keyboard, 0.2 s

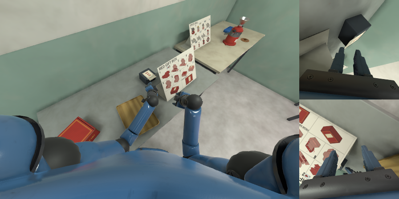R 187 585 376, -10 80 59, -31 54 -78, 60. L 11 616 529, -3 40 91, -57 -76 32, 26. Base. Camera 729, 0 84 54, 100 0 0

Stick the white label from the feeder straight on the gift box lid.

R> d12 r8 w3 i2 e2 l2 L> d7 r4 w22 i3 e7 j10
